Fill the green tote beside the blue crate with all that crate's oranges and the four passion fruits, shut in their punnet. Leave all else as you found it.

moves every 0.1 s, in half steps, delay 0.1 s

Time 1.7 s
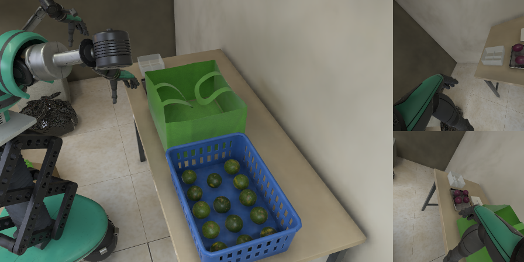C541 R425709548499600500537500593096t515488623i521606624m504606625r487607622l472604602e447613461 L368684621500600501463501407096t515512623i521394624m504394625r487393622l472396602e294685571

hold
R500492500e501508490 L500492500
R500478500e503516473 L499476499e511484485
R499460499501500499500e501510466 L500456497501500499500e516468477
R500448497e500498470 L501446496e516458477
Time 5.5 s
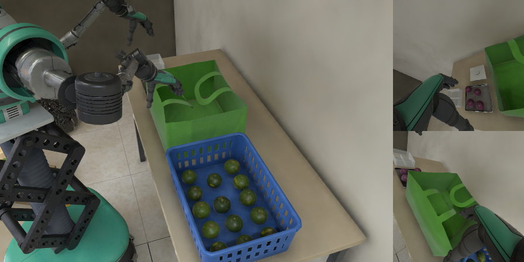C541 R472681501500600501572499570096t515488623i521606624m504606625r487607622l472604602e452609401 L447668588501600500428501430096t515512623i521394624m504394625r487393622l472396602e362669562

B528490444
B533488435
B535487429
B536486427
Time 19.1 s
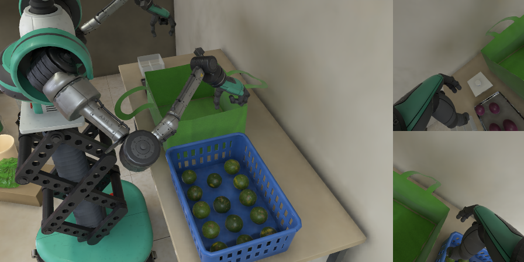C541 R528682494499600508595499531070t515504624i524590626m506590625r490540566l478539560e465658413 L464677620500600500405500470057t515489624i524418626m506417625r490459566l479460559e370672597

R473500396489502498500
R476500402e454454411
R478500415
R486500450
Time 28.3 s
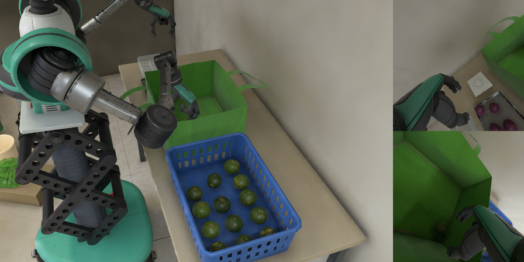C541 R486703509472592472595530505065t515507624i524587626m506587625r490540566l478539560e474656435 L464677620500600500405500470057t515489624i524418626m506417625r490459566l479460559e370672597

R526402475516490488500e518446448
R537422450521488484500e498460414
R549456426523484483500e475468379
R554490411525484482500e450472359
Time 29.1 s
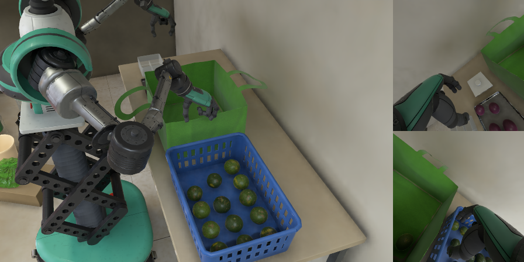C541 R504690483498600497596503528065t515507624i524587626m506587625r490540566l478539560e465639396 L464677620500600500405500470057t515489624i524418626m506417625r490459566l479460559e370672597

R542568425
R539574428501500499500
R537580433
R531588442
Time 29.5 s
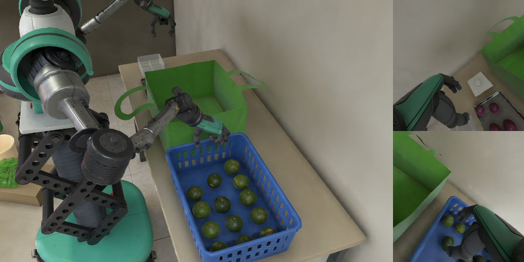C541 R513704468500600500595500530065t515507624i524587626m506587625r490540566l478539560e454635385 L464677620500600500405500470057t515489624i524418626m506417625r490459566l479460559e370672597

R523594454
R516586468
R506552484
hold
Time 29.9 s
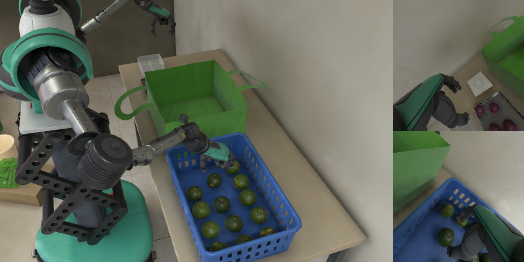C541 R518723459500600500595500530065t515507624i524587626m506587625r490540566l478539560e453639385 L464677620500600500405500470057t515489624i524418626m506417625r490459566l479460559e370672597

hold
hold
hold
R500538500e509512511
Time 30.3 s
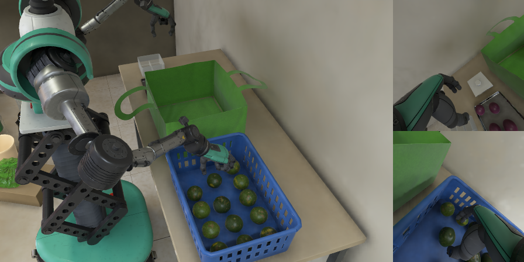C541 R518723459500600500595500530065t515507624i524587626m506587625r490540566l478539560e453639385 L464677620500600500405500470057t515489624i524418626m506417625r490459566l479460559e370672597

R500574500
R499574501
R499552499
R499528499
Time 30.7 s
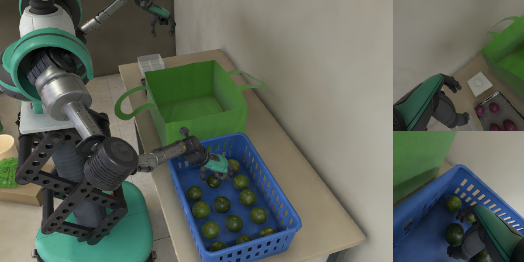C541 R518736459500600500595500530065t515507624i524587626m506587625r490540566l478539560e454644389 L464677620500600500405500470057t515489624i524418626m506417625r490459566l479460559e370672597

hold
hold
Rt500504500i500498500m500497500
Rt500509500i500493500m500492500
Rt500513500i500489500m500488500
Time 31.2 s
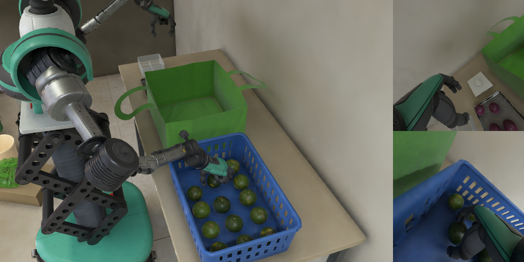C541 R517738459500600500595500530063t515508624i524586626m506586625r490540566l478539560e454646390 L464677620500600500405500470057t515489624i524418626m506417625r490459566l479460559e370672597

Rt500512500i500489500m500488500
Rt500502500i500496500m500496500
Rt500504499l500500499
Rt501511498i499496499m500497499r500500497l501500497
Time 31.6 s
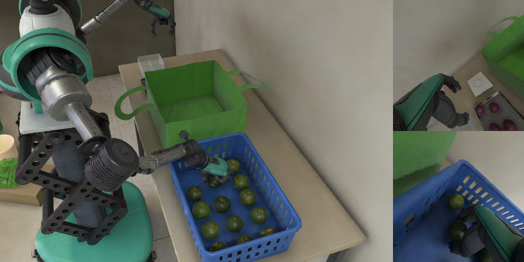C541 R517738459500600500596500530047t515515625i524577626m506577626r490540566l478539560e454646390 L464677620500600500405500470057t515489624i524418626m506417625r490459566l479460559e370672597

Rt501517497i499493499m500494498
R500494500r500500497
R499472501t501517498i499490499m500491498r500500497l501500497
R497446506i499489498m500491498
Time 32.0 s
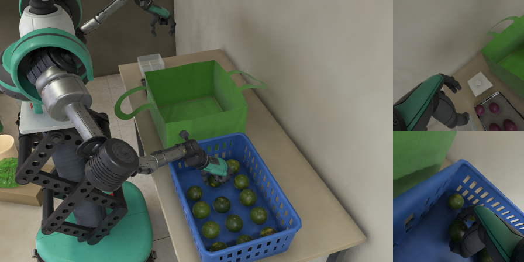C541 R517738459500600500596500530043t515519624i524577626m506577625r490540563l479539557e454645389 L464677620500600500405500470057t515489624i524418626m506417625r490459566l479460559e370672597

R491418516r500500497
R484400526499498501500r500500497l500500498
R478396536499492504500
R474398546500488508500
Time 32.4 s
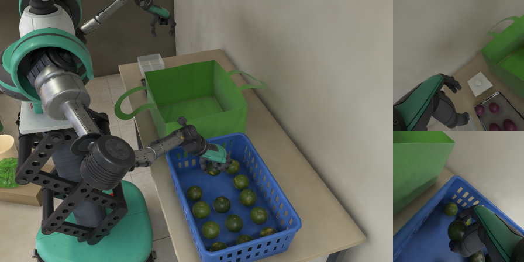C541 R515720463500600500595500531042t515518624i524576625m506576625r490540559l479539554e453638385 L464677620500600500405500470057t515489624i524418626m506417625r490459566l479460559e370672597

R470400554500482511500t502517497i499491499r500501498l500501498
R467404559501478514500
R465410565501476514500e526484516
R462416571501474517500
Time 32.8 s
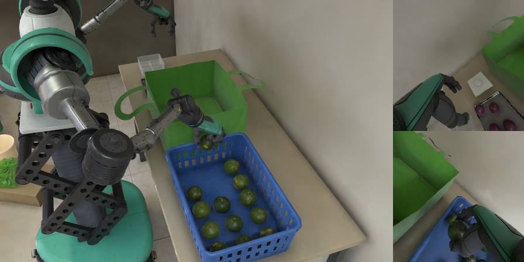C541 R508699474492600499590508543042t515518624i524576626m506576625r490541557l479540552e457634387 L464677620500600500405500470057t515489624i524418626m506417625r490459566l479460559e370672597

R461424578502472518500r499502499l500501499
R458436587502470518500
R457458594501470517500
R455484600501470517500
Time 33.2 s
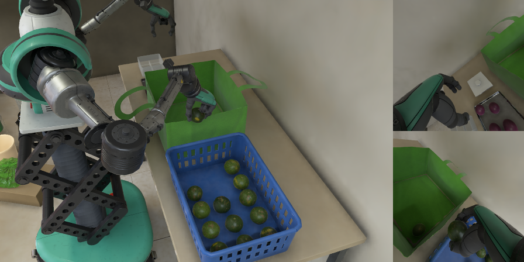C541 R499684491480598497577517561042t515518624i524576626m506576625r490542556l478541551e467636397 L464677620500600500405500470057t515489624i524418626m506417625r490459566l479460559e370672597

R453520593499470518500e544528576
R454552583501472517500e533532571
R456576571502474515500e518540563
R457590558502476515500e507546555
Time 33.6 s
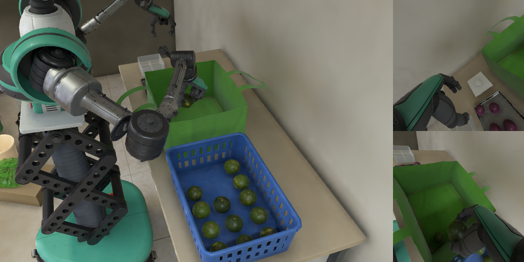C541 R489691510469595491560526576042t515518624i524576626m506576625r490542556l478541551e474643413 L464677620500600500405500470057t515489624i524418626m506417625r490459566l479460559e370672597

R462598547502480513500e499546548
R465604538502484510500e493546543
R470608530500490506500e489546536
R474608522501494501500
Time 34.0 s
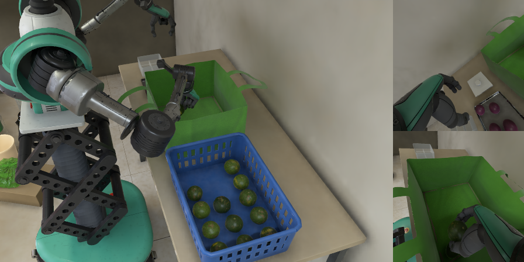C541 R481711520462591486545531584042t515518624i524576626m506576625r490542556l478541551e473653423 L464677620500600500405500470057t515489624i524418626m506417625r490459566l479460559e370672597

R482602514
R489588509t501513498i499493499m500494499
R494570503t500504500i500498500m500498500
R497552500t500499500i500501500m500501500
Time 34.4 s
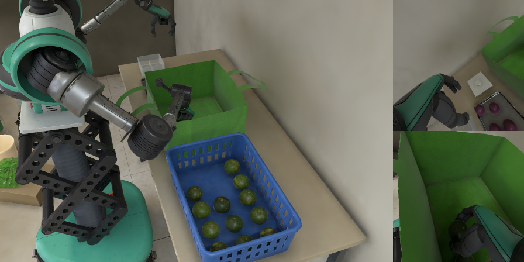C541 R477732523462591486543531585043t515518624i524576626m506576625r490542556l478541551e470660428 L464677620500600500405500470057t515489624i524418626m506417625r490459566l479460559e370672597

R499528499t500499500i500501500m500501500
Rt500499500i500502500m500502500
Rt500498500i500502500m500502500
Rt500494500i500505500m500505500r500499501l500499501
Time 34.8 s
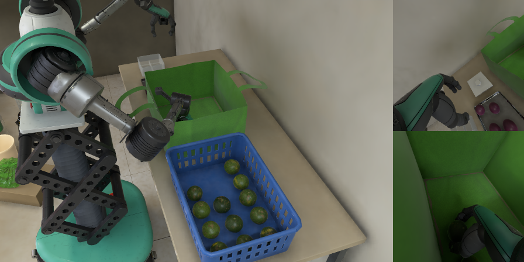C541 R477737523462592486544531585048t514516625i524579626m506578626r490542556l478541551e469662428 L464677620500600500405500470057t515489624i524418626m506417625r490459566l479460559e370672597

Rt501494500m500506500r500497503l501498503
Ri500503500m500504500r500499506l500498505
Rt500499500m500501500r500499505
Rl500500502
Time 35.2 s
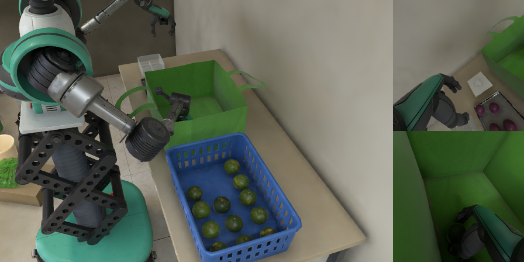C541 R477737523462592487544531585058t515510625i524583626m507584626r490540559l478539554e469662428 L464677620500600500405500470057t515489624i524418626m506417625r490459566l479460559e370672597

Rr500500502l501501503
R501490499r500500502
R503460497r500500502
R507426495t500496500i500504500m500504500r500500502l500500502e518470484
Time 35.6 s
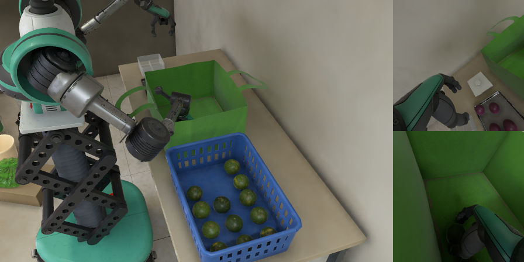C541 R477734522462592487544531585058t515510625i524583626m507583626r490540564l479540558e469661427 L464677620500600500405500470057t515489624i524418626m506417625r490459566l479460559e370672597

R512404490r500500502e522460476
R516396485e519458474
R519394479r500500501l501499501e516456471
R523396472
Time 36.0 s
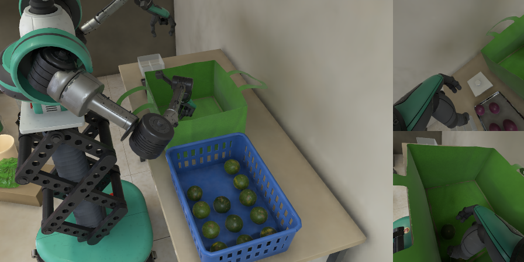C541 R480712519463592487544530585065t515507625i524587626m507587626r490540566l478540560e473652421 L464677620500600500405500470057t515489624i524418626m506417625r490459566l479460559e370672597

R525400464500500500500
R528404455503500497500
R532412445504498493500
R532424432504498493500
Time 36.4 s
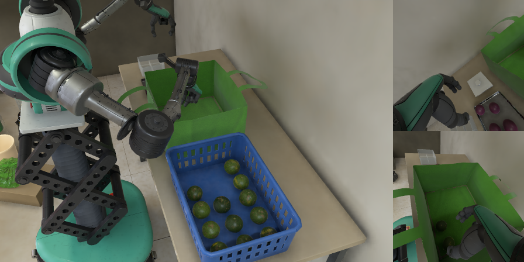C541 R486692510466593488545527585066t515506625i524587626m507587626r490540566l479539560e473643412 L464677620500600500405500470057t515489624i524418626m506417625r490459566l479460559e370672597

R533440419504498493500
R534460406505498491500
R532484399505498491500
R528504395505498491500
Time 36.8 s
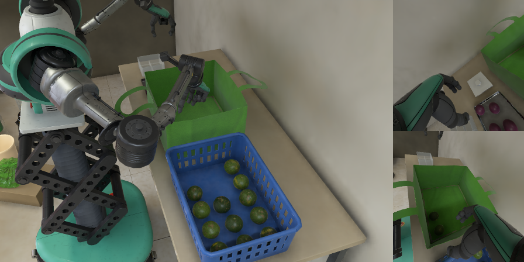C541 R494683491472596492545521587066t515506625i524587626m507587626r490540566l479539560e465636395 L464677620500600500405500470057t515489624i524418626m506417625r490459566l479460559e370672597

R524524397504498490500
R518538400504500490500
R516552406505500491500
R512560410505498491500
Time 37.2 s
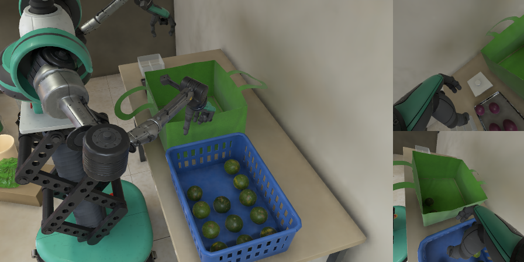C541 R498691470479598495546514588066t515506625i524587626m507587626r490540566l479539560e451629382 L464677620500600500405500470057t515489624i524418626m506417625r490459566l479460559e370672597

R509570416504498493500
R506576422501500496500
R505580426
R504586433
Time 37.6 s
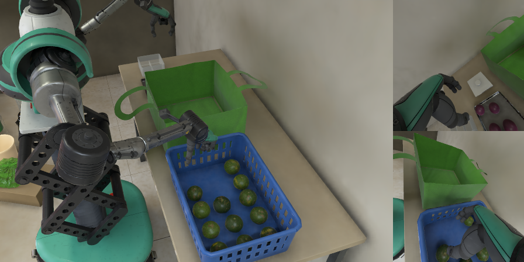C541 R500705455483598497546511588066t515506625i524587626m507587626r490540566l479539560e445626378 L464677620500600500405500470057t515489624i524418626m506417625r490459566l479460559e370672597

R502592445
R501586460
R502550480
R500514494
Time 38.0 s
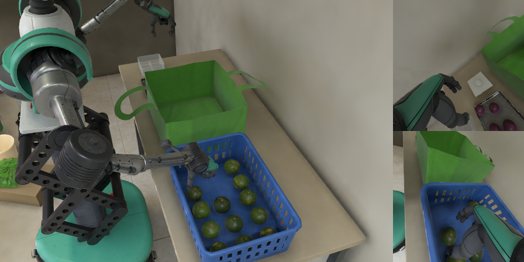C541 R500723444482598497546511588066t515506625i524587626m507587626r490540566l479539560e445629378 L464677620500600500405500470057t515489624i524418626m506417625r490459566l479460559e370672597

hold
hold
hold
R499538501
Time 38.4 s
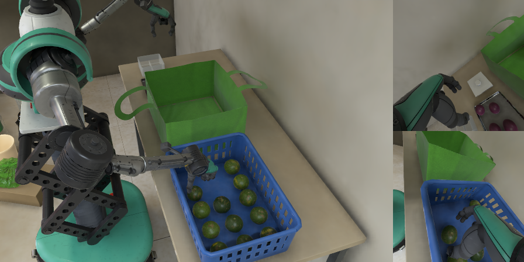C541 R500723444482598497546511588066t515506625i524587626m507587626r490540566l479539560e445629378 L464677620500600500405500470057t515489624i524418626m506417625r490459566l479460559e370672597

R497574503e521534519
R496576504
R500552503
R497528500
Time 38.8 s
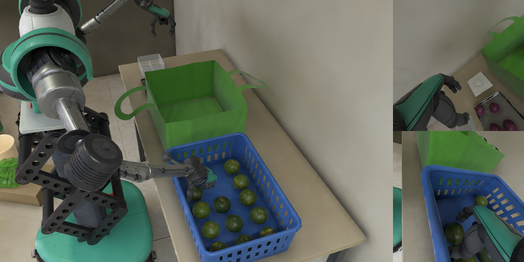C541 R500737445482598497546511588066t515506625i524587626m507587626r490540566l479539560e448636382 L464677620500600500405500470057t515489624i524418626m506417625r490459566l479460559e370672597

R499508499
hold
Rt500501500i500499500m500497500
Rt500507500i500493500m500492500
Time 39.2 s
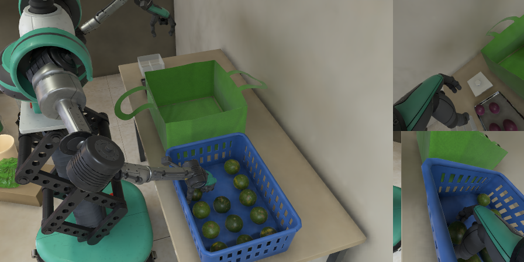C541 R500738445482598497546511588066t515506625i524587626m507587626r490540566l479539560e448637382 L464677620500600500405500470057t515489624i524418626m506417625r490459566l479460559e370672597

Rt500510500i500490500m500488500
Rt500510500i500489500m500488500
Rt500510500i500490500m500494500
Rt500498500i500494500m500499500
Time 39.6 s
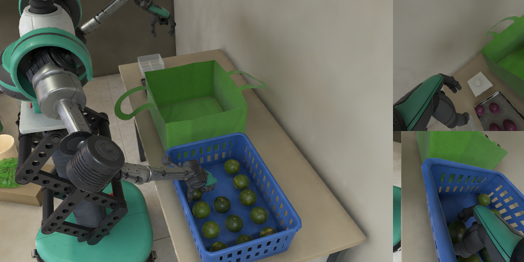C541 R500738445482598497546511588046t515515625i524576626m507575626r490540566l479539560e448637382 L464677620500600500405500470057t515489624i524418626m506417625r490459566l479460559e370672597

Rt500502499i499498499m500497499l500500499
Rt501509498i499496499m500494498r500501498l500500498
Rt502518497i499494498m499492497r500500497l500500497
Rt501518498i499493499m499492498l501500497
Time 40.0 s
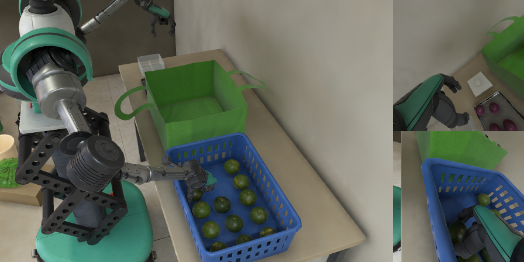C541 R500738445482598497546511588044t515515624i524574625m506574625r490540564l479539558e448637382 L464677620500600500405500470057t515489624i524418626m506417625r490459566l479460559e370672597

R500496500t501518497i499491499m500490498r500500497
R500476503r500500497l501501497
R500450508i499490498
R500426521r500500497l500500498
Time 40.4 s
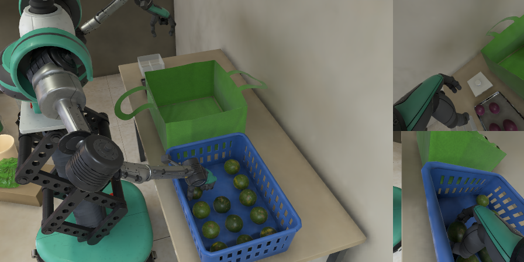C541 R500733446483598497546511588042t515516624i524574626m507573625r490540561l479540555e448634381 L464677620500600500405500470057t515489624i524418626m506417625r490459566l479460559e370672597

R499410534i499491498l500500498
R498406544499500499500i500492499r500501497l500500498
R498406552497502497500
R496410561493508499500
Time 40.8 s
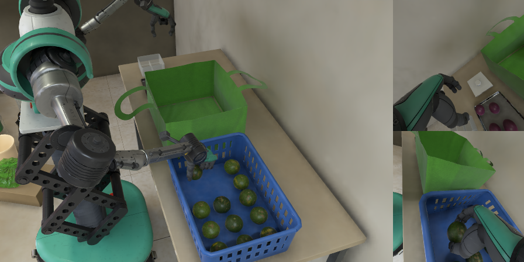C541 R499714454484599496547511588042t515516624i524573626m507573625r490541558l479540553e446628379 L464677620500600500405500470057t515489624i524418626m506417625r490459566l479460559e370672597

R494414568489512498500r500501498l500501499
R495418574486516495500
R494422578481518494500
R491428584480520492500t500518497r499501499l500501499e562524548
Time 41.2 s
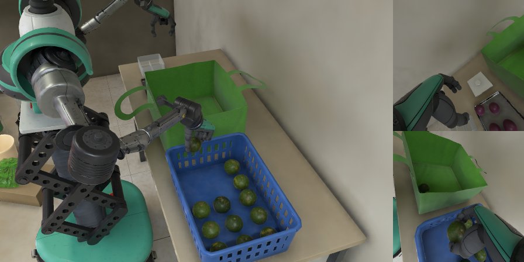C541 R498696469487598487556518581042t515516624i524573626m507573625r490542556l478541552e452630382 L464677620500600500405500470057t515489624i524418626m506417625r490459566l479460559e370672597

R490432588480522492500
R487440591480522492500
R484450597478522494500
R483470601478520494500
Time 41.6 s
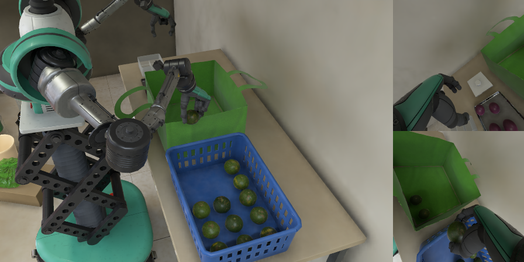C541 R496684488489596474570526567042t514516624i524573626m507573625r490542556l478542551e469636400 L464677620500600500405500470057t515489624i524418626m506417625r490459566l479460559e370672597

R483492604480518492500
R493528591481516494500e546522624
R503560571484514494500e526524599
R512588541490510496500e505530559
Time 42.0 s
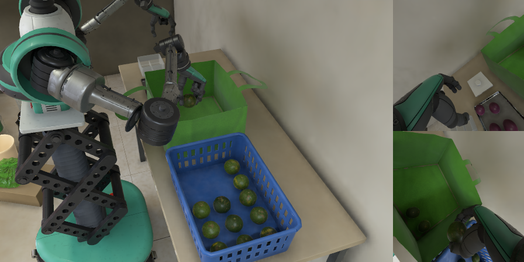C541 R495688507489592462579531553042t514516624i524573626m507573625r490542556l478542551e479642426 L464677620500600500405500470057t515489624i524418626m506417625r490459566l479460559e370672597

R516602515496504496500
R515608498
R512608492t502518497m499491497r500501500
R508608494
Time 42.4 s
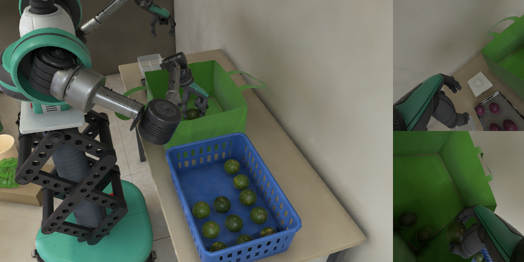C541 R498707508490591460580531551042t514516624i524573626m507573625r490542556l478542551e478647430 L464677620500600500405500470057t515489624i524418626m506417625r490459566l479460559e370672597

R505606494e485532505
R505596494
R503584494t501513498i499494499m500493498
R498566496t500505500i500498500m500498500
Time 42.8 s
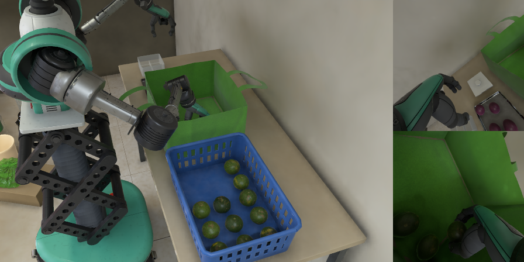C541 R499730508490591460580531551042t515516624i524573626m506573625r490543556l478542551e474656432 L464677620500600500405500470057t515489624i524418626m506417625r490459566l479460559e370672597

R500548497t500499500i500501500m500501500
R500526500500500500500t500499500i500501500m500501500
Rt500499500i500502500m500502500
R499500499t500498500i500502500m500502500
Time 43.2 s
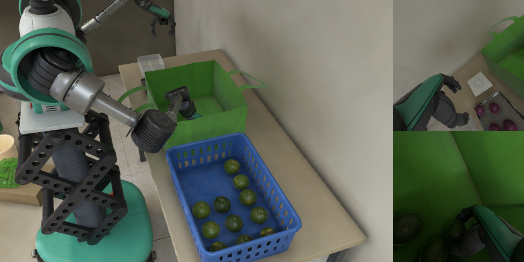C541 R499737508490591460580531551046t515513624i525575626m506575626r490543556l478542551e472659433 L464677620500600500405500470057t515489624i524418626m506417625r490459566l479460559e370672597

Rt500495500i500507500m500507500r500499501l500499501
Rt500494499i499510499m500509499r500500503
Rt500496500i499507500m500507500r500499504l501498505
Rt500501500i499502500m500503500r500498507l501499504
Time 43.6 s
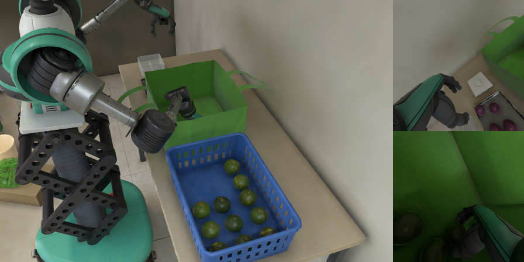C541 R499737508490591461580531551059t515509624i524583625m506582625r490542558l478541552e472659433 L464677620500600500405500470057t515489624i524418626m506417625r490459566l479460559e370672597

Ri500499500l501498504
Rm500499500r500500503l500500504
Rr500500502l500500504
R500498500r500500502
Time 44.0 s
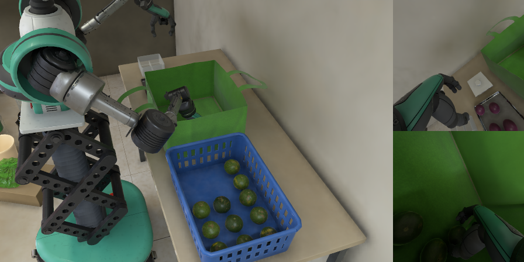C541 R499737508490591461580531551058t515510624i524583625m506584626r490541564l478539558e472659433 L464677620500600500405500470057t515489624i524418626m506417625r490459566l479460559e370672597

R500474500
R500438503t500499500i500501500m500501500
R503408506t500496500i500504500m500504500r500500501e519464488
R503392508e524458492
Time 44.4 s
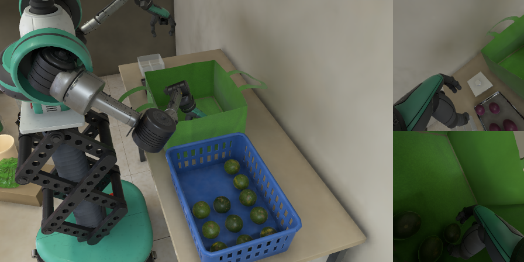C541 R499729508490591461580531551058t515510624i524584625m506584626r490540565l478539560e473657432 L464677620500600500405500470057t515489624i524418626m506417625r490459566l479460559e370672597

R503386508e521458495
R503386508e518460498
R507384504e518458498
R510386495e517458494
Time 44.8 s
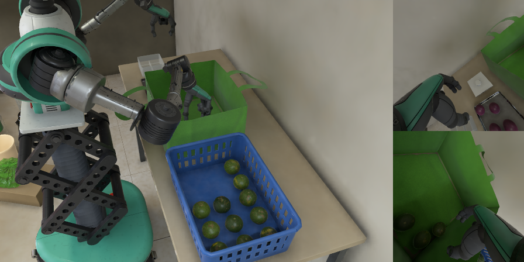C541 R500702509490591461580530551065t515507624i524587625m506587626r490540566l478539560e478646430 L464677620500600500405500470057t515489624i524418626m506417625r490459566l479460559e370672597

R514396472501500501500e510458474
R520408448
R525440420507496501500
R527476400517490502500
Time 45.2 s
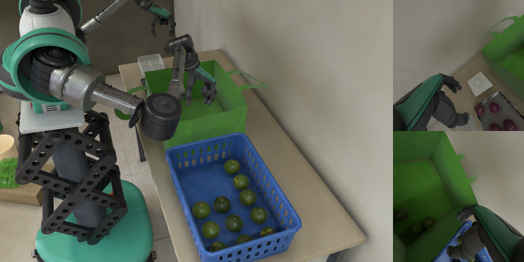C541 R504683499491592463579529553065t515507624i524587625m506587626r490540566l478539560e478638419 L464677620500600500405500470057t515489624i524418626m506417625r490459566l479460559e370672597

R529508388526486502500
R529526388528484502500
R526538391528482502500
R527546397528484502500
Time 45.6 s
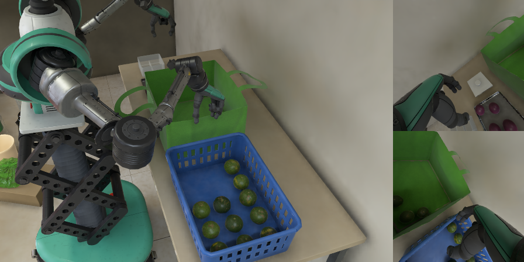C541 R509686480493597479573520565065t515507624i524587625m506587626r490540566l478539560e467636397 L464677620500600500405500470057t515489624i524418626m506417625r490459566l479460559e370672597

R528552398523488502500
R528558401514492499500
R527562405
R526564410503500500500
